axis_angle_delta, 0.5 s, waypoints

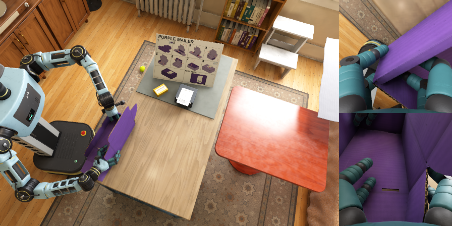R 542 -153 822, 36 87 -33, 93 -32 17, 69, tips 18 -42 131, 19 43 131, -19 43 131, -19 -43 131. L 503 72 815, -1 0 -100, 56 -83 0, 17, tips 18 16 127, 19 -18 130, -19 -13 129, -19 5 125. Base. Camera 843 -471 2094, 0 43 -90, 99 10 5

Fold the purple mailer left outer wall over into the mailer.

right position: 0.0 0.3 -0.9; rotation: -0.74 -0.67 0.06 1.0; gripper: 6.5; thumb: 0.0 -0.1 0.0; index: 0.0 -0.4 0.1; middle: 0.0 0.0 -0.1; ring: 0.0 -1.2 -0.1
left position: 0.2 -0.2 -0.1; rotation: 0.24 -0.84 0.48 0.6; gripper: 4.1; thumb: 0.0 1.4 0.3; index: 0.0 -1.2 0.1; middle: 0.0 -1.7 0.2; ring: 0.0 2.1 0.4
base: 0.0 0.0 0.0
